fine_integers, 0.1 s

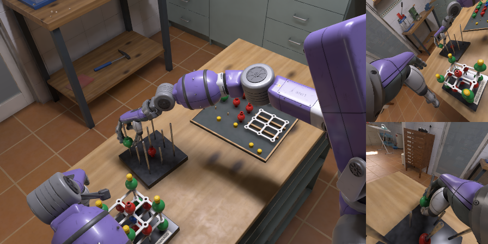R 734 -193 103, 9 39 -92, 100 -6 8, 28, tips 14 24 124, 24 67 125, 6 67 125, -10 43 56. L 645 132 277, 0 0 -100, -62 79 0, 96, tips 15 12 123, 21 -106 124, 4 -106 125, -13 -107 122. Base. Camera 246 419 978, 28 -63 -73, -93 -35 -6
73354,-19259,10318,-20811,-19880,-5045,2845,1356,2378,12385,2383,6710,12542,589,6736,12509,-1034,4275,5555,64488,13165,27671,-10249,29691,8,9600,1507,1202,12308,2108,-10567,12423,399,-10620,12530,-1252,-10690,12154,0,0,0

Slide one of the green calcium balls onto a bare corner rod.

73350,-19266,10338,-20811,-19877,-5045,3071,1430,2345,12368,2383,6910,12542,589,6936,12509,-1031,4198,5613,64477,13186,27660,-10248,29691,8,9600,1507,1202,12308,2108,-10567,12423,399,-10620,12530,-1252,-10691,12154,-2,1,0
